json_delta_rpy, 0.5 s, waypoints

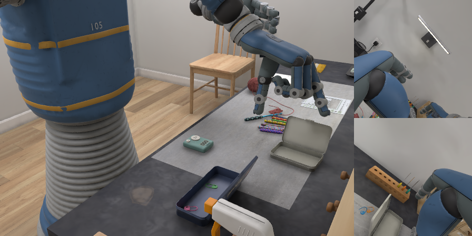R 852 7 151, 22 -13 -97, 98 -1 22, 104, tips 27 -13 197, 27 163 199, 11 70 119, -18 65 107. L 604 245 330, 56 -82 -13, -83 -56 -4, 154, tips 26 17 196, 37 -167 199, 7 -168 200, -22 -169 194. Camera 1083 -830 524, -53 73 -44, 82 57 -2

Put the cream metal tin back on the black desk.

{"right": {"position": {"x": -77.4, "y": -29.7, "z": 33.7}, "rotation": {"roll": 12.8, "pitch": -11.6, "yaw": 2.8}, "grip": 0.71, "thumb": {"thumb_x": 0.0, "thumb_y": -4.0, "thumb_z": -1.0}, "index": {"index_x": 0.0, "index_y": 4.0, "index_z": -1.0}, "middle": {"middle_x": 0.0, "middle_y": 0.0, "middle_z": 0.1}, "ring": {"ring_x": 0.0, "ring_y": 0.0, "ring_z": 0.1}}, "left": {"position": {"x": 0.2, "y": -0.3, "z": -0.1}, "rotation": {"roll": 0.1, "pitch": 0.0, "yaw": 0.1}}}
